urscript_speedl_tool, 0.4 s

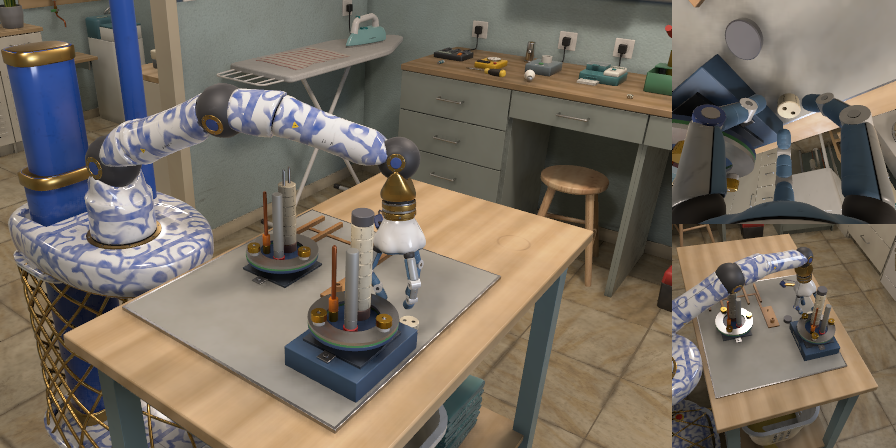R 125 636 993, 6 99 -16, 98 -8 -16, 46, tips 0 -31 147, 27 15 147, -27 15 146. Base. Camera 1538, 1 45 90, 100 -1 0

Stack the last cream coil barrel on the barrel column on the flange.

speedl(in_tool([-0.030, 0.039, 0.037, 0.00, -0.03, 0.13]), a=5)
rq_move(173)
set_thumb([0.000, 0.000, 0.000])
set_index([0.000, 0.000, 0.000])
set_middle([0.000, 0.000, 0.000])
set_base([0.000, 0.000, 0.000])
